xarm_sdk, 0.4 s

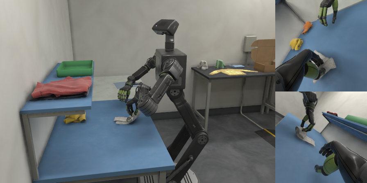R 341 -175 892, 21 44 -87, 36 80 49, 42, tips 15 18 125, 21 75 125, 4 76 125, -13 76 122, -28 78 110. L 279 66 882, -5 4 -100, -79 61 6, 5, tips 16 -37 124, 21 -56 125, 4 -58 125, -13 -52 122, -28 -54 109. Base. Camera 359 1653 1574, -6 -95 -31, -100 7 -1
right.set_servo_cartesian([341.0, -175.4, 892.0, 150.9, 0.7, 155.5])
right.set_gripper_position(375)
right.move_thumb(15.1, 18.0, 124.6)
right.move_index(21.1, 75.1, 125.3)
right.move_middle(3.7, 75.5, 125.3)
right.move_ring(-12.6, 75.8, 121.6)
right.move_little(-27.8, 77.9, 109.6)
left.set_servo_cartesian([279.1, 65.5, 881.8, 176.3, -0.2, -127.7])
left.set_gripper_position(48)
left.move_thumb(15.5, -36.5, 124.0)
left.move_index(21.3, -56.3, 125.1)
left.move_middle(3.7, -57.7, 124.8)
left.move_ring(-12.7, -52.3, 121.8)
left.move_little(-27.8, -54.0, 109.4)
base.move(0.0, 0.0, 0.0)

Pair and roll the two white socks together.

right.set_servo_cartesian([340.7, -175.1, 892.2, 150.9, 0.6, 155.6])
right.set_gripper_position(373)
right.move_thumb(15.0, 18.3, 124.5)
right.move_index(21.2, 75.0, 125.3)
right.move_ring(-12.6, 76.3, 121.6)
right.move_little(-27.8, 77.7, 109.6)
left.set_servo_cartesian([283.3, 62.2, 890.7, 159.7, 0.2, -126.9])
left.set_gripper_position(0)
left.move_thumb(16.4, -48.5, 120.1)
left.move_index(20.5, -51.0, 123.3)
left.move_middle(3.9, -55.6, 123.8)
left.move_ring(-12.6, -52.4, 121.6)
left.move_little(-27.6, -54.4, 109.4)
